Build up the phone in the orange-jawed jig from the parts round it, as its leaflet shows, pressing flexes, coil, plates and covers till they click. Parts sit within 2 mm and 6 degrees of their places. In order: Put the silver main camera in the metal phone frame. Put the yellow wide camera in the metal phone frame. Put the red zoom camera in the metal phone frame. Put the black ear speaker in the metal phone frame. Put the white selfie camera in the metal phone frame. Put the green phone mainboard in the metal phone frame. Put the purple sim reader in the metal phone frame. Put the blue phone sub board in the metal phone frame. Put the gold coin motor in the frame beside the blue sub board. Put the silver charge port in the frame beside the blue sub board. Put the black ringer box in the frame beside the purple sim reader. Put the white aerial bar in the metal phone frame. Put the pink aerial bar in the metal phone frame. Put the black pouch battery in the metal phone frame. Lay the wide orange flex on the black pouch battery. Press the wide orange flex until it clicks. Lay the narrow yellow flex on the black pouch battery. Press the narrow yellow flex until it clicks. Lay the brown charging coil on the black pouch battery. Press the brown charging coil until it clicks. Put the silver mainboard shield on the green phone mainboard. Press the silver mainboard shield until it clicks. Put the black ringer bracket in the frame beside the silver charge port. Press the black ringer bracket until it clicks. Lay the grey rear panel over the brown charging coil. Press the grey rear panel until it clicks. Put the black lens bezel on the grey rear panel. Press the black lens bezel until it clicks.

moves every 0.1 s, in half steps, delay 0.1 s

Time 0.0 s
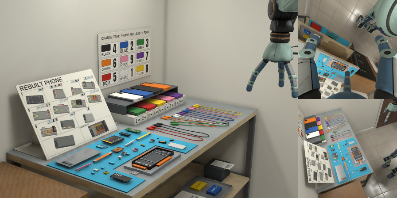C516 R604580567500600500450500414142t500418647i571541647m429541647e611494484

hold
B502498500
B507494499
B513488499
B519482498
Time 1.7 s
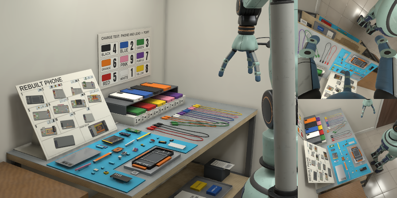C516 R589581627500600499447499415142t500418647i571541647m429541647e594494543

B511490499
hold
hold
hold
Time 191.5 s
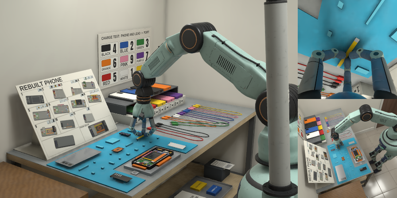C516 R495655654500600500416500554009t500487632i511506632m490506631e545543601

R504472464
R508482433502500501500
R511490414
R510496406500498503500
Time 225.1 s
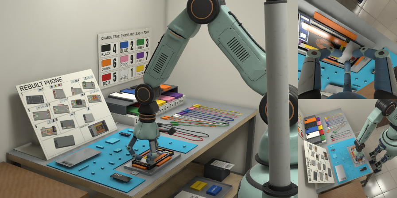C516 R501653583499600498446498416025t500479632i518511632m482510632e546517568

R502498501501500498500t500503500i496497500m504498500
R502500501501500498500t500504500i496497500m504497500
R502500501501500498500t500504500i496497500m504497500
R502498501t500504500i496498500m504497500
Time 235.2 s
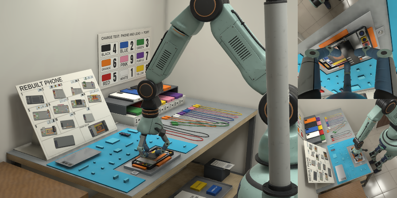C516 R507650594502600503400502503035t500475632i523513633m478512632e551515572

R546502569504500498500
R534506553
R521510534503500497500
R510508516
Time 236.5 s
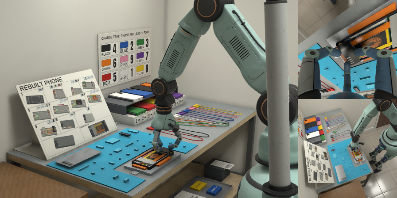C516 R517652609501600502400501503035t500475632i523513633m478512632e553516579

R499506502
R500504500
hold
R500500500
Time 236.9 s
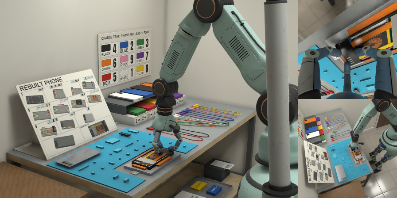C516 R517653609500600501400500503035t500475632i523513633m478512632e553517580

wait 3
Rt500497500i500500499m498501500
Rt500494500i503502499m495503500
Rt500493501i504503500m494504501
Ri505503500
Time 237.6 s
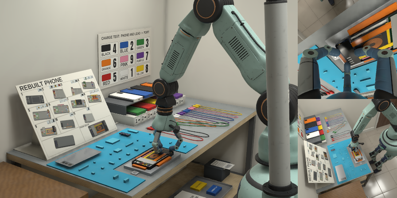C516 R517653609500600501400500503043t500470632i525515632m474515632e553517580

Rt500498500i502501500
hold
R500500503
hold
hold
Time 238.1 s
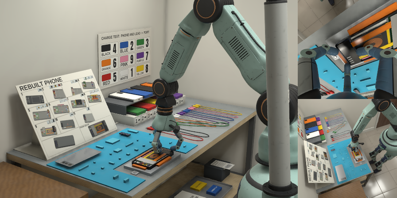C516 R517653609500600501400500503047t500468632i527516632m473516633e553517580

R500498500
R500494500
R500492500
R500492500
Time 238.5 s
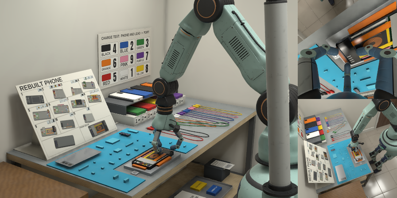C516 R517652609500600501400500503048t500468632i527516632m472516633e554516579

Rt500504500i496498500m504498499
R500498497
R498500496i496498500m505497500
R498502496t500506500i496498500m504497500
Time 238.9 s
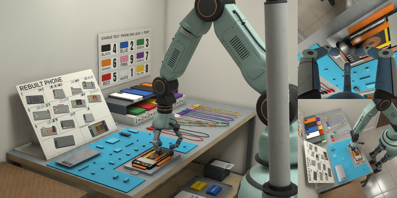C516 R517652609500600501400500503040t500472632i524514632m476514632e554516579

R498502496499498502500i496498500m504498500
R497500495t500504500i496498500m504498500
R498500496t500503500i496497500m504498500
R498502496498500499500t500503500i496497500m504497500
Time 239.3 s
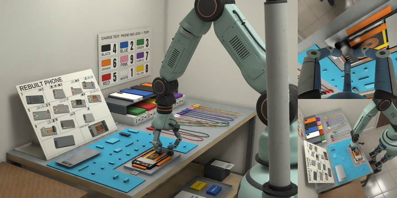C516 R516652608499600500400499502029t500477632i519511632m481511633e554516579

R497502497t500503500i496497500m504497500
R497500497t500503500i496498500m504498500
Rt500504500i496498500m504498500
Rt500504500i496498500m504498500
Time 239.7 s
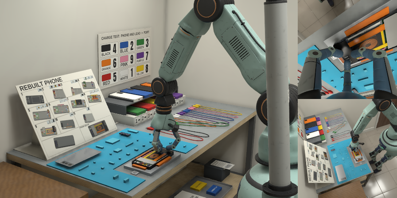C516 R516652607500600500400500502017t500482633i514508632m486508633e554516579

Rt500504500i496498500m504497500
Rt500504500i496498500m504497500
Rt500504500i496498500m504498500
Rt500505500i496497500m505498500
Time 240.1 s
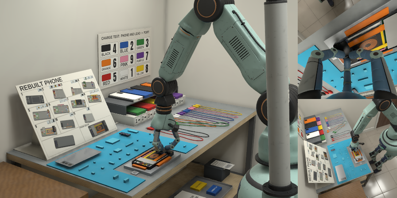C516 R516652607500600500400500502008t500487633i510506633m490505633e554516579

Rt500505500i496497500m505498500
Rt500505500i496497500m505497500
Rt500505500i496498500
Rt500501499i498500499m501499499
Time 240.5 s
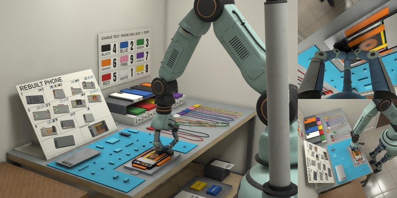C516 R516652607500600500400500502000t500492633i507503634m494503634e554516579

Rt500503498i495498497m505497497
Rm505497496
hold
R500504500t500503498
R500508500
R500510500
R500510500
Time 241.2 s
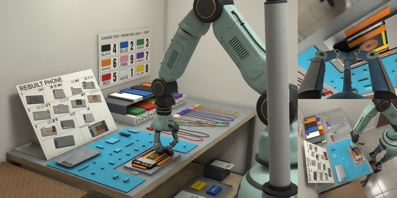C516 R516653607500600500400500502000t500492633i507503633m494503633e553517579

R500512500
R500516500
R500516500t500505498i493496496m508496496
Rt500509494i487493490m514493490
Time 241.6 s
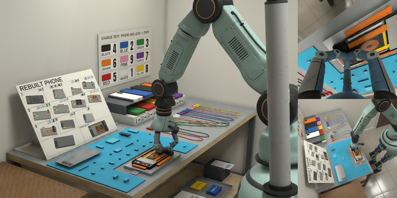C516 R516654607500600500400500502000t500493632i507503632m494503632e553517579

R501516498t500514491i482490485m519490484
Rt500513491i482490485
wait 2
R501500498
R501484498498498499500t500512492i483491486m518490486
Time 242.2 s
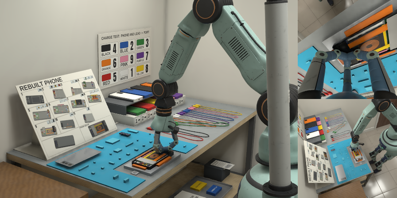C516 R516654607500600500400500502000t500494632i506503632m495503632e553517579

R498470499500494500500t500500501i494497498m506497498
R496464499501492498500t500475512i522513512m478513512
R487466497501492498500t500452515i542525514m459524513
R476468498501490498500t500455510i543525510m457525510
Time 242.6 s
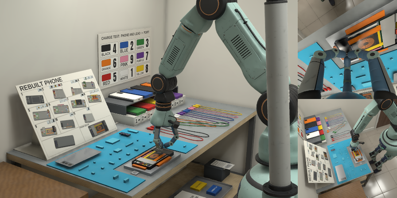C516 R515647607500600501400500497040t500469644i524513644m477513644e556513576

R463482497501488498500t500472503i528516503
R453492496501486498500t500489500
R453498496501486498500t500496499
R453500496501486498500
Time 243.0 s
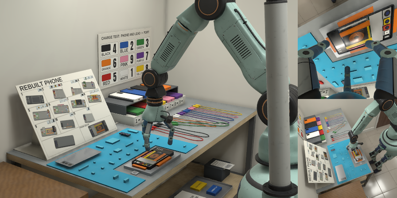C516 R505644606501600502401502487101t500441647i551529647m450529647e552515575

R451500495503484500500
R451502495503482500500
R453500496501482498500
R451500495503482497500
